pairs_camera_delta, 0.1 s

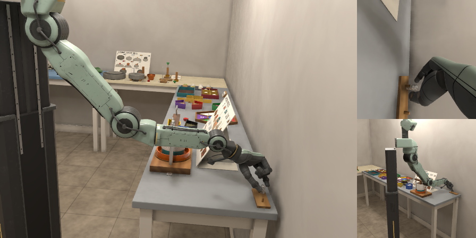R 329 258 1242, 46 87 -19, 72 -25 64, 17, tips 19 31 149, 20 82 150, 8 52 90, -13 48 79. Base. Camera 632, 5 -96 -29

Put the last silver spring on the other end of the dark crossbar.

position x=+0 y=+2 z=+0 rotation rx=+0.0 ry=+0.0 rz=-0.1 grip=+1 thumb thumb_x=+0 thumb_y=+0 thumb_z=+0 index index_x=-1 index_y=+0 index_z=+0 middle middle_x=+0 middle_y=+0 middle_z=+0 ring ring_x=+0 ring_y=+0 ring_z=+0
